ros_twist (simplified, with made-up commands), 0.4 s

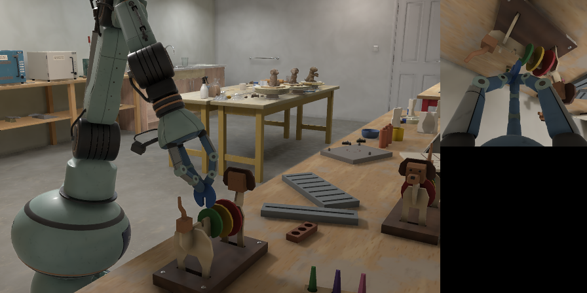R 222 -463 190, 36 -30 -89, 66 75 1, 1, tips 0 -11 146, 5 5 145, -5 5 144. Base. Camera 140 -1240 452, 14 96 -23, 99 -15 0

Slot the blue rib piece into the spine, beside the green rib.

twist: {linear: {x: -0.016, y: -0.018, z: -0.018}, angular: {x: -0.01, y: 0.01, z: -0.03}}
gripper: {position: 0.027}
thumb: {thumb_x: 0.000, thumb_y: 0.000, thumb_z: 0.000}
index: {index_x: 0.000, index_y: 0.000, index_z: 0.000}
middle: {middle_x: 0.000, middle_y: 0.000, middle_z: 0.000}
cmd_vel: {linear: {x: 0.000, y: 0.000}, angular: {z: 0.000}}
